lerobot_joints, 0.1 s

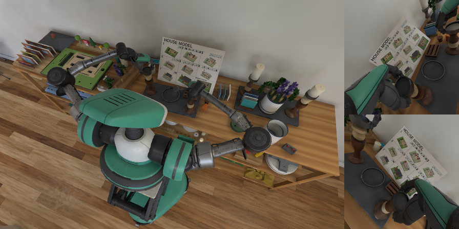R joints 136 61 -109 130 79 -64 54, 473 -129 966, 0 0 -100, 95 32 0, 54, tips 15 11 124, 24 79 125, 6 80 125, -10 40 61, -21 39 55. L joints 136 64 -105 114 96 -63 21, 521 176 1016, 0 0 -100, -86 51 0, 54, tips 15 -11 124, 24 -81 125, 6 -79 125, -10 -40 61, -21 -39 56. Torso joints 170. Base. Camera -128 -265 1815, 45 20 -87, 37 -93 -2
{"right_j1.pos": 136.1, "right_j2.pos": 61.4, "right_j3.pos": -109.2, "right_j4.pos": 129.8, "right_j5.pos": 79.2, "right_j6.pos": -64.0, "right_j7.pos": 54.0, "right_grip.pos": 56, "right_thumb_x.pos": 14.7, "right_thumb_y.pos": 11.2, "right_thumb_z.pos": 124.4, "right_index_x.pos": 23.8, "right_index_y.pos": 79.5, "right_index_z.pos": 125.3, "right_middle_x.pos": 6.4, "right_middle_y.pos": 80.3, "right_middle_z.pos": 125.0, "right_ring_x.pos": -10.1, "right_ring_y.pos": 40.3, "right_ring_z.pos": 60.5, "right_little_x.pos": -20.9, "right_little_y.pos": 39.2, "right_little_z.pos": 54.7, "left_j1.pos": 136.2, "left_j2.pos": 63.9, "left_j3.pos": -105.4, "left_j4.pos": 114.3, "left_j5.pos": 96.3, "left_j6.pos": -62.6, "left_j7.pos": 21.2, "left_grip.pos": 56, "left_thumb_x.pos": 15.0, "left_thumb_y.pos": -11.4, "left_thumb_z.pos": 124.4, "left_index_x.pos": 23.8, "left_index_y.pos": -80.7, "left_index_z.pos": 125.4, "left_middle_x.pos": 6.1, "left_middle_y.pos": -79.3, "left_middle_z.pos": 125.4, "left_ring_x.pos": -9.9, "left_ring_y.pos": -40.1, "left_ring_z.pos": 61.4, "left_little_x.pos": -20.7, "left_little_y.pos": -39.4, "left_little_z.pos": 55.5, "t1.pos": 169.6, "forward.pos": 0.0, "left.pos": 0.0, "turn_left.pos": 0.0}

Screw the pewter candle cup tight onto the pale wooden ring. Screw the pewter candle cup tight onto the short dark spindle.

{"right_j1.pos": 138.6, "right_j2.pos": 51.7, "right_j3.pos": -110.6, "right_j4.pos": 130.2, "right_j5.pos": 74.4, "right_j6.pos": -79.4, "right_j7.pos": 87.8, "right_grip.pos": 40, "right_thumb_x.pos": 15.8, "right_thumb_y.pos": 21.6, "right_thumb_z.pos": 123.7, "right_index_x.pos": 22.8, "right_index_y.pos": 70.8, "right_index_z.pos": 124.3, "right_middle_x.pos": 6.1, "right_middle_y.pos": 71.6, "right_middle_z.pos": 123.3, "right_ring_x.pos": -9.8, "right_ring_y.pos": 40.9, "right_ring_z.pos": 57.9, "right_little_x.pos": -20.6, "right_little_y.pos": 39.5, "right_little_z.pos": 53.6, "left_j1.pos": 129.8, "left_j2.pos": 63.0, "left_j3.pos": -100.9, "left_j4.pos": 105.1, "left_j5.pos": 115.9, "left_j6.pos": -63.6, "left_j7.pos": -17.6, "left_grip.pos": 40, "left_thumb_x.pos": 16.0, "left_thumb_y.pos": -22.3, "left_thumb_z.pos": 123.4, "left_index_x.pos": 22.8, "left_index_y.pos": -71.0, "left_index_z.pos": 124.6, "left_middle_x.pos": 6.5, "left_middle_y.pos": -70.7, "left_middle_z.pos": 123.7, "left_ring_x.pos": -10.0, "left_ring_y.pos": -40.2, "left_ring_z.pos": 59.6, "left_little_x.pos": -20.8, "left_little_y.pos": -39.4, "left_little_z.pos": 53.9, "t1.pos": 170.8, "forward.pos": 0.0, "left.pos": 0.0, "turn_left.pos": 0.0}
